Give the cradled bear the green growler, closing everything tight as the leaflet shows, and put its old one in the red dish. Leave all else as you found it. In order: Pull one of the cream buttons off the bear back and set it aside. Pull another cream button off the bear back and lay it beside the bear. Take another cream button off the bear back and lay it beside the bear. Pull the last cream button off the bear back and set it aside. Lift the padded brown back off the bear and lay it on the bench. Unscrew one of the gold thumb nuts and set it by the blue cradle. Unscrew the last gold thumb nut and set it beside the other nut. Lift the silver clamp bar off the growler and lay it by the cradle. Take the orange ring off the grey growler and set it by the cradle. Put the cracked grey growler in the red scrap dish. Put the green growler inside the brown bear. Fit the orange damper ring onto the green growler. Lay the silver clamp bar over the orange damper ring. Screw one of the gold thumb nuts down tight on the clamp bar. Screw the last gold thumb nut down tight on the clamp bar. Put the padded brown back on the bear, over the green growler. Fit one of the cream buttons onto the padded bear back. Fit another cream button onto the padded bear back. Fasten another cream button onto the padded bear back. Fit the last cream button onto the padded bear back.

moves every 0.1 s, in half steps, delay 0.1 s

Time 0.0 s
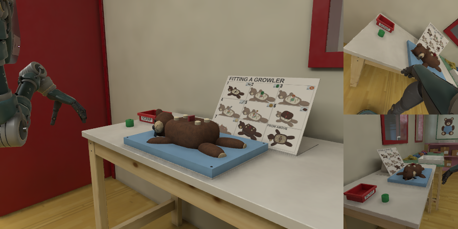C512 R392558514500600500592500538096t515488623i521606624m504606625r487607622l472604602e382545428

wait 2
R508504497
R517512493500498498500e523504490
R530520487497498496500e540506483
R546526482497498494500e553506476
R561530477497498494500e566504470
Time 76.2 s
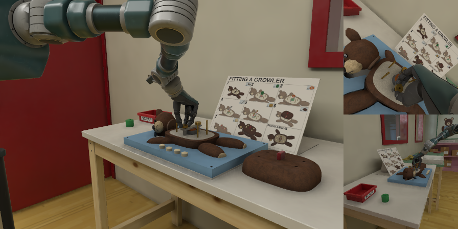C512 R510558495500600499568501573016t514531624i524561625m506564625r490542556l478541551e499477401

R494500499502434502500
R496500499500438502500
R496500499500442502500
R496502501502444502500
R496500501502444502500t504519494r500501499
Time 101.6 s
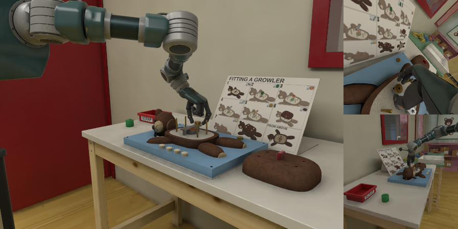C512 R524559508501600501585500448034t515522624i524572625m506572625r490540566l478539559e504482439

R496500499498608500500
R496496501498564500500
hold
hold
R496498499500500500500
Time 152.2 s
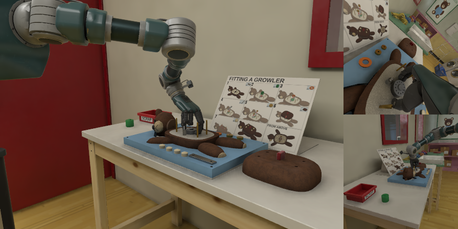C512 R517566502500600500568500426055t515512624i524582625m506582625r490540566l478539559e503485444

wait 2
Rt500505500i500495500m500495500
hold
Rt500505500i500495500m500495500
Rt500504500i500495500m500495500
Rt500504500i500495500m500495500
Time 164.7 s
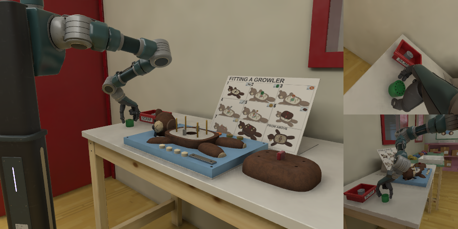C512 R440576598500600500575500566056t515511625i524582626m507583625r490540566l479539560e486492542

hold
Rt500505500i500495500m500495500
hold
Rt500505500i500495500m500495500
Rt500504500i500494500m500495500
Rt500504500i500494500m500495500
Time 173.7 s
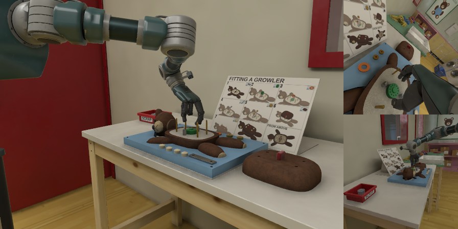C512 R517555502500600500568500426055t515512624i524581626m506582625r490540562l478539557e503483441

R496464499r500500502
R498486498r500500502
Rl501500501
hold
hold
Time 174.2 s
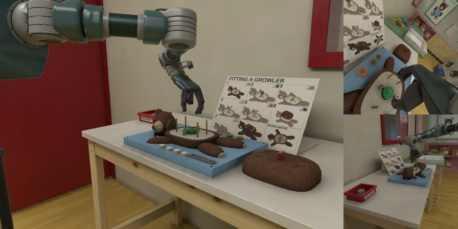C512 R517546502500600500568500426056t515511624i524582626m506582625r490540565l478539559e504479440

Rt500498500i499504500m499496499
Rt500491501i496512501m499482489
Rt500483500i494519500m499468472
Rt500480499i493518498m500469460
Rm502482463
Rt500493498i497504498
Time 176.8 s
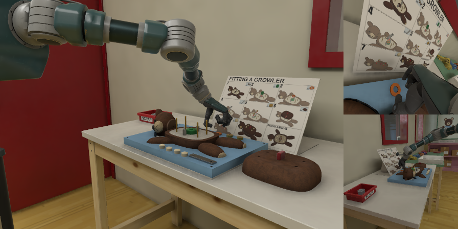C512 R546570519500600500600500504027t516518606i516576607m506544574r490540566l478539560e503487442

R498500498i500501500
R498514498500500498500
R498528498
R496534501e495510519
R496530499e495510517
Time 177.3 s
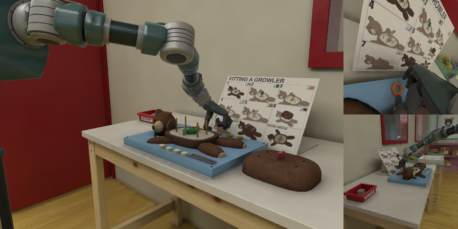C512 R546574519500600500600500504029t516517607i516577607m506544574r490540566l478539560e502488443

R498516498
hold
hold
Rt500501500i500499500
Rt501505500i501495500
hold
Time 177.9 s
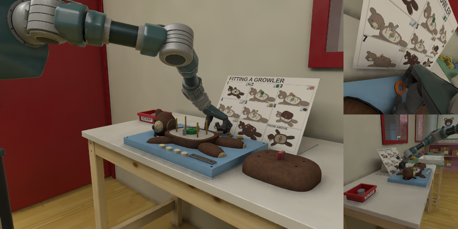C512 R546577519500600500600500504028t516517607i516576607m506544574r490540566l478539560e502489445

Rt501504500i501495500
Rt500502500i500495501
Rt500502500
Rt500499500i499500500
Rt500500499i500498498r500500499l501500499
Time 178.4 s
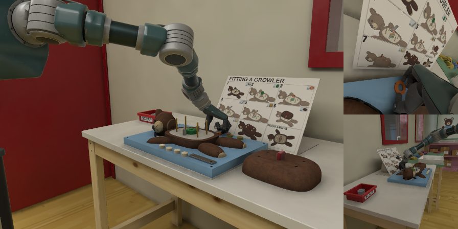C512 R546577519500600500600500504020t517522607i517570608m506544574r490540566l478539560e502489445

Rt500502499i501497498m500500497r500500497l501500498
R496486501t500504499i501495499l501500497
R496468501t500503499m500500497r500500497
R496440499500502500500t500501499i500496499m500500497r500500497l500500498
R493420497500506500500m500500497l500500498
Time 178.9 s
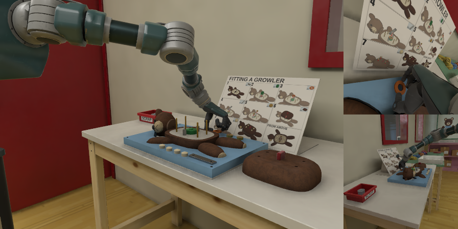C512 R546573519500600500600500504020t517522607i517570608m506544571r490540563l479539557e502488444

R484412491500518500500r500501498l500501498
R471414485500532500500t500502499m500500498e505468495
R462428478500542500500i501495498r500501498l500501499e504472497
R455444476498546500500t500503499m500500498r500501498l500500499e501482506
R443466465498552500500t499504499i501494498m500501498r500501498l500501498e499496508
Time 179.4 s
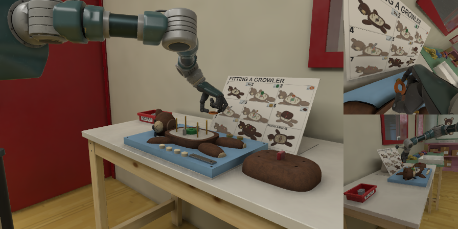C512 R540552515500600501598500480020t517522607i517570608m506544567r490541560l478541554e504480440

R428478458498558500500m500500497r500501498e499500506
R418494450498560498500i501493497m500501497r500501498l500501498e499508506
R416502452500560498500r500501498e499508506
R432516459500548500500e498516502
R452532472498534500500e497520507
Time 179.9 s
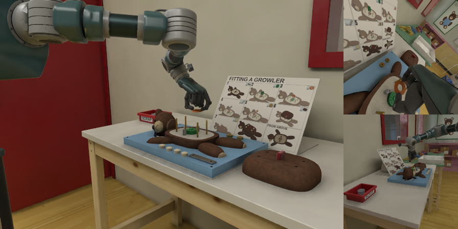C512 R522549504501600501576500435020t517522607i517569608m506545563r490543557l478542552e504480440

R473546483498520502500
R487550494t500503498i501495498
R496536499t500501499i501497499m500499501
Rm500499502r500499502l501499502
Rt499501499m500499503
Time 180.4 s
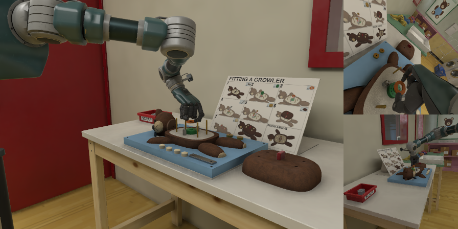C512 R517560501500600500567500426020t517522607i517570608m506545564r490543556l478542551e503485442

Rm500500503r500499503l501499502
R498500498
R497510496
R497520494
R495522497
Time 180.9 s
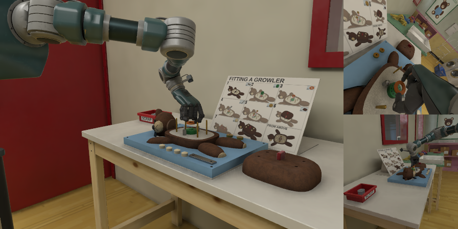C512 R517561501500600500567500426020t517522607i517570608m506544567r490541560l479540554e503485442

R496520499
R496518499
R498516498
R498508500
R498502500
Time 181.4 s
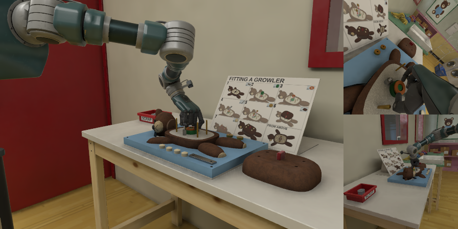C512 R517566501500600500567500426020t517522607i517570608m506544567r490541560l479540554e502488442

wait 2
Ri500498499
R498498498t500501500i500499500
Rt500499500i500501500
Rt500498500i500502500
R498496500t500497500i500503500
R498492500t499495500i499507500m500499503r500500502l500500502
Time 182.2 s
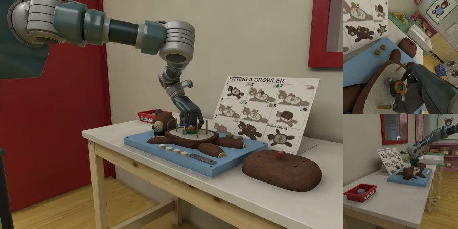C512 R517566501500600500568500426022t517521607i517571608m506544567r490541560l479540554e502488442

R496480499500498498500m500499505l500499504
R497466494500494500500t500498500m500500505l500499504
R499448482500480500500m500500504r500500502l500499503
R500436465500464500500e509462437
R502438453500452500500r500500502l500500501e507456413
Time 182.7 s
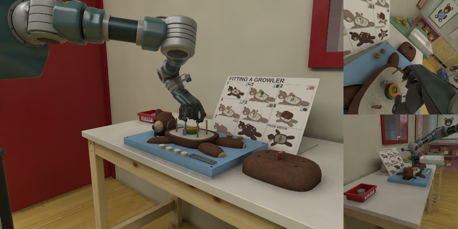C512 R517558498500600500575500433029t516517607i516577608m506543573r490541563l478539558e503485438

R502450445500448502500m500500501r500500502
R505468428500440502500
R507482411500434500500l501500501
R508490395500428500500r500499501
R507496389500424502500
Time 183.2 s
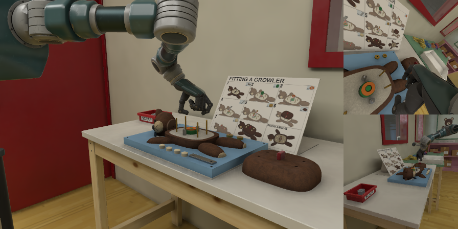C512 R520548480500600500598500481029t516517607i516577608m506543574r490541565l479539559e501477408

R507502391500424502500
R506510399502426502500
R506524418502434500500
R507538436502444500500
R505560450500448500500e471486475
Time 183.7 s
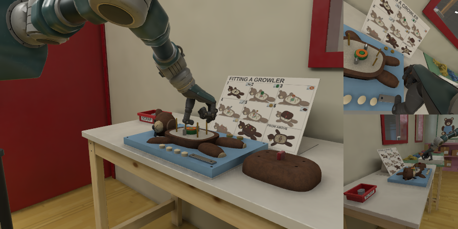C512 R522552454500600500590500544029t516517607i516577608m506543574r490540566l479539560e479470371

R507576458500452500500
R503576473502470502500
R498564488502488502500
R496536501
hold
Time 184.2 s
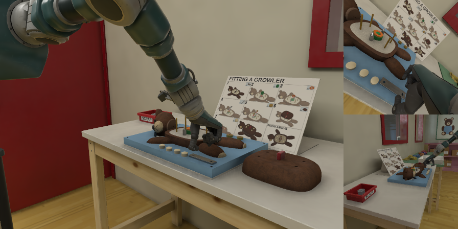C512 R523569447500600500574500568029t516517607i516577608m506543574r490540566l479539560e477469369

hold
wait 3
R500500502
hold
hold
hold
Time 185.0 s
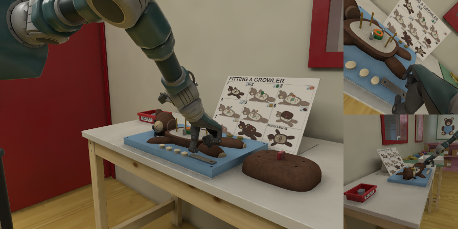C512 R524570447500600500574500567029t516517607i516577608m506543574r490540566l479539560e478470370

R496520503t500506500i500495500
R494540503500502500500
R494544503i500495500
R496534501t500500499i500499499m500500499l500500499
R496518501t500498500i500498500m499500500l500500499
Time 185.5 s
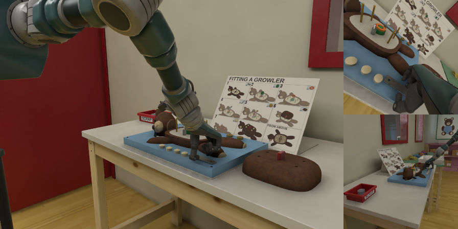C512 R523577447500600500574500567020t516522607i517572608m506543574r490540566l479539560e480473372

R498506498498502498500t500497500i500499500
Rt500501500i500496500m500500499r500500499
Rt501505499i501494499m501500497r500500497l500500497
Rt501507498i501493498
R498500500t501510497i502491497m500500497r500500497
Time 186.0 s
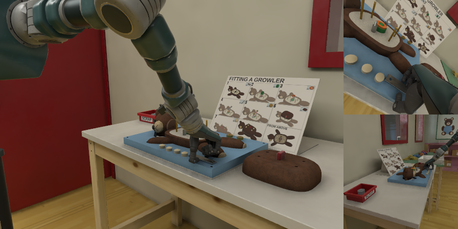C512 R523578447501600500575500566017t517523606i517567606m506543572r490540564l479539557e481474373

Rt501509498i501492498m500500497r500500497l501501498
Rt501507499i501493499m500500497l501501498
Rt501508498i501493498m500500497r500500497l501501498
Rt501509497i501491497m500500497l500500498
Rt501510497i501490497m500500497r499501497l500500498
